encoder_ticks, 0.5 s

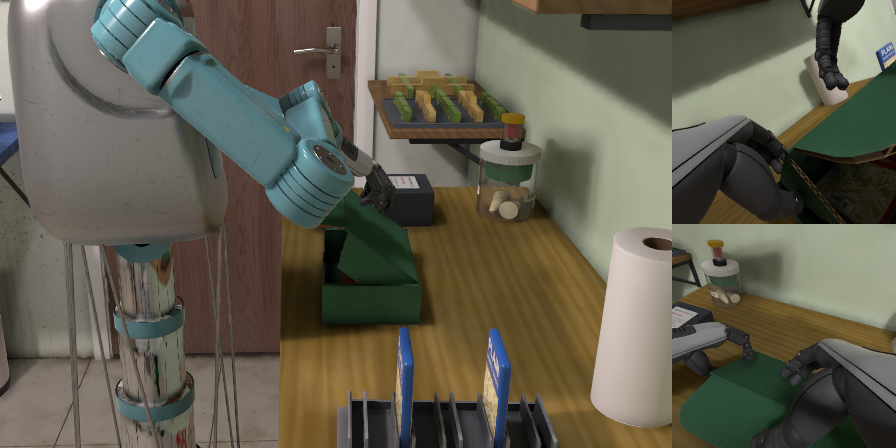R joints 48 27 -78 122 24 -80 110, 359 20 202, -11 53 -84, 96 -18 -23, 73, tips 15 2 125, 22 90 125, 4 91 125. L joints 24 46 -57 101 42 -16 22, 439 117 122, 17 -43 -89, -80 46 -38, 32, tips 13 -22 124, 21 -70 125, 4 -70 125. Torso joints 547. Base. Camera 62 -1384 702, 19 91 -37, 98 -20 1
2596,2353,1164,3430,2326,1138,3303,73,15,2,125,22,90,125,4,91,125,2325,2569,1398,3192,2520,1862,2293,32,13,-22,124,21,-70,125,4,-70,125,547,0,0,2048

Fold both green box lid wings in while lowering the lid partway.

2566,2354,1127,3407,2266,1176,3318,73,15,2,125,22,90,125,4,91,125,2411,2578,1310,3158,2610,1874,2254,32,15,-22,125,21,-69,125,4,-69,125,547,0,0,2048
